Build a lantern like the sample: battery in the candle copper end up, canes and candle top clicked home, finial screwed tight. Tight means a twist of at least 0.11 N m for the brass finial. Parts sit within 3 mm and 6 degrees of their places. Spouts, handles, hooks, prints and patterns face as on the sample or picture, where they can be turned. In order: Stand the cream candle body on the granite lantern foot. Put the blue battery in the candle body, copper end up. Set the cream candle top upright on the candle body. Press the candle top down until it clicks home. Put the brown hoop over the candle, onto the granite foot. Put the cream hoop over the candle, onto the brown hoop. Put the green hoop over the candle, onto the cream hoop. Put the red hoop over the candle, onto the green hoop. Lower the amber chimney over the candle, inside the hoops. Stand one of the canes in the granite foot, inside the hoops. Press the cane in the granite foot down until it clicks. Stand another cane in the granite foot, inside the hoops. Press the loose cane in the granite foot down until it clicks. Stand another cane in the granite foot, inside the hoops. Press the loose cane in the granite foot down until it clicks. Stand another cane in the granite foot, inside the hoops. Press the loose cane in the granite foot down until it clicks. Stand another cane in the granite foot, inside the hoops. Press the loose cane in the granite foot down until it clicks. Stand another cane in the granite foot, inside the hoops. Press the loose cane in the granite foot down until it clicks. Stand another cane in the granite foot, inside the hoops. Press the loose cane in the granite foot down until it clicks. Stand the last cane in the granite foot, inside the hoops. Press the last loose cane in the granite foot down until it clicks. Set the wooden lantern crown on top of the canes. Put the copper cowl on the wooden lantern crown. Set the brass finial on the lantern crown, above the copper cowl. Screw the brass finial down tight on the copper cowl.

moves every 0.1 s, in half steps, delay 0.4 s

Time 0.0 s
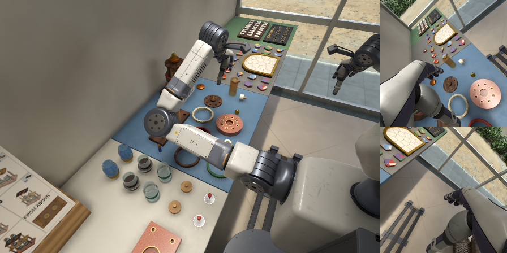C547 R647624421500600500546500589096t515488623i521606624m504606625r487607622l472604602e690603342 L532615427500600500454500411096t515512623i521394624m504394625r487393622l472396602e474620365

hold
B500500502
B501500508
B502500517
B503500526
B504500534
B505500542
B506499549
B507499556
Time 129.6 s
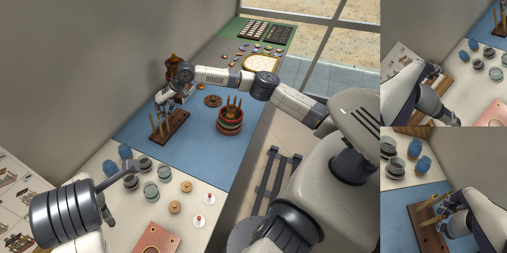C547 R468660417500600501401500483010t515534624i524560625m506558625r490540566l479539560e572623416 L445615295500600500569500428096t515512623i521394624m504394625r487393622l472396602e485620219

Rt500507498i499498499m500499499r500500499l500501498
Rr500500497l501500497
Rl501500497
Ri499497499m500498499r500500497l501500498
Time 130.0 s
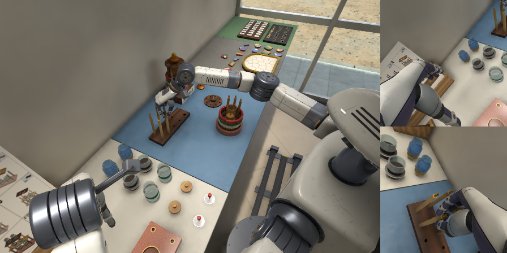C547 R468660417500600501401500483005t515535625i524556626m506553626r490540566l479539560e572623416 L445615295500600500569500428096t515512623i521394624m504394625r487393622l472396602e485620219

R500492500t500504499r500500497l500501498
R500480500r499501498
R500456500t501503499
R500432500i500498499e493460487
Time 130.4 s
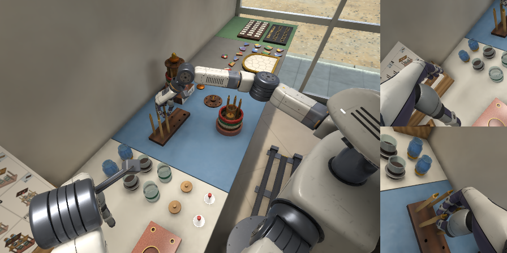C547 R468660417500600501401500483004t515537624i524558626m506554625r491540563l479539557e572623416 L445615295500600500569500428096t515512623i521394624m504394625r487393622l472396602e485620219

R510418500t500503499m500499499r500500501l500500501e503450493
R528418502m500499500
R553430506t500502500
R577436509m500499500r500500501l501500501
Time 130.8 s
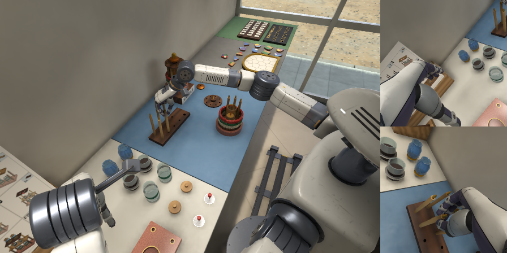C547 R468654417500600500401500484004t515537624i524558626m506554625r490541561l479540555e571619415 L445616295500600500569500428096t515512623i521394624m504394625r487393622l472396602e485620219

R594446511
R601452511r500500501
R605458509e595484547
R605464509r500500501e595486540
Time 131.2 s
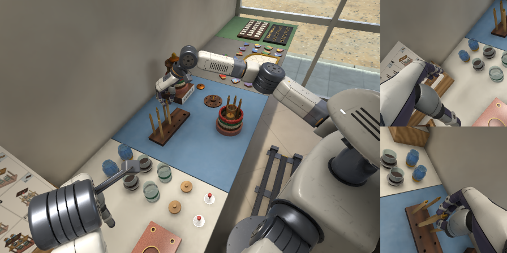C547 R475639417500600501401500483005t515536625i524558625m506554626r490541562l478540556e579611420 L444616295500600500569500428096t515512623i521394624m504394625r487393622l472396602e485620219

R606468510l500499501e596490535
R607472512
R609474511
R610476510
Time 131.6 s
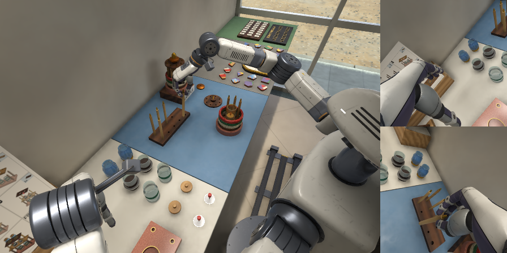C547 R495630419499600501401500484005t515536625i524558625m506554625r490541563l479540557e598608430 L445615295500600500569500428096t515512623i521394624m504394625r487393622l472396602e485620219

R609478511
R609482511e596504507
R610486512
R611494511
